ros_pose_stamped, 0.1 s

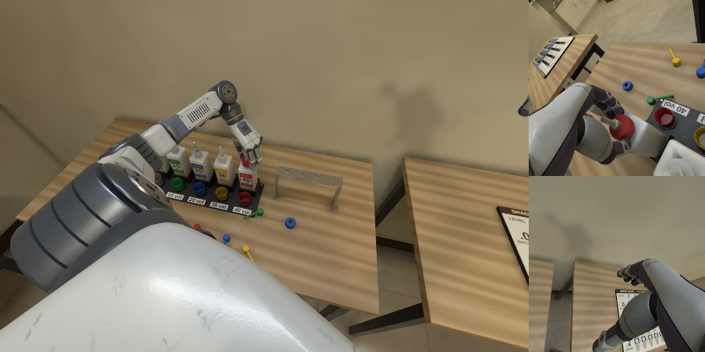R 625 -26 573, 0 0 -100, 100 0 0, 96, tips 15 -12 123, 21 106 124, 4 106 125, -13 107 122, -28 104 102. L 445 461 182, 0 -3 -100, 1 100 -3, 36, tips 15 -21 124, 24 -72 125, 6 -72 125, -10 -42 56, -22 -41 51. Base. Head 44 52. Camera 104 52 774, 44 43 -79, 69 -72 0
right_pose: {position: {x: 0.6247, y: -0.0259, z: 0.5730}, orientation: {x: -0.707, y: -0.707, z: 0.000, w: 0.000}}
right_gripper: {position: 0.0960}
right_thumb: {thumb_x: 0.0150, thumb_y: -0.0120, thumb_z: 0.1231}
right_index: {index_x: 0.0211, index_y: 0.1056, index_z: 0.1242}
right_middle: {middle_x: 0.0040, middle_y: 0.1063, middle_z: 0.1253}
right_ring: {ring_x: -0.0125, ring_y: 0.1067, ring_z: 0.1216}
right_little: {little_x: -0.0281, little_y: 0.1044, little_z: 0.1022}
left_pose: {position: {x: 0.4447, y: 0.4610, z: 0.1820}, orientation: {x: 0.006, y: 1.000, z: -0.015, w: 0.001}}
left_gripper: {position: 0.0356}
left_thumb: {thumb_x: 0.0146, thumb_y: -0.0213, thumb_z: 0.1239}
left_index: {index_x: 0.0245, index_y: -0.0722, index_z: 0.1252}
left_middle: {middle_x: 0.0063, middle_y: -0.0717, middle_z: 0.1251}
left_ring: {ring_x: -0.0098, ring_y: -0.0418, ring_z: 0.0562}
left_little: {little_x: -0.0217, little_y: -0.0414, little_z: 0.0508}
base: {forward: 0.0000, left: 0.0000, turn_left: 0.000}
head: {pan: 0.767, tilt: 0.911}

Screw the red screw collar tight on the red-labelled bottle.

right_pose: {position: {x: 0.6245, y: -0.0259, z: 0.5732}, orientation: {x: -0.707, y: -0.707, z: 0.000, w: 0.000}}
left_pose: {position: {x: 0.4440, y: 0.4611, z: 0.1820}, orientation: {x: -0.208, y: 0.978, z: -0.013, w: 0.002}}
left_gripper: {position: 0.0413}
left_thumb: {thumb_x: 0.0147, thumb_y: -0.0196, thumb_z: 0.1239}
left_index: {index_x: 0.0245, index_y: -0.0756, index_z: 0.1251}
left_middle: {middle_x: 0.0063, middle_y: -0.0751, middle_z: 0.1250}
left_ring: {ring_x: -0.0102, ring_y: -0.0424, ring_z: 0.0558}
left_little: {little_x: -0.0214, little_y: -0.0415, little_z: 0.0508}
base: {forward: 0.0001, left: 0.0000, turn_left: 0.000}
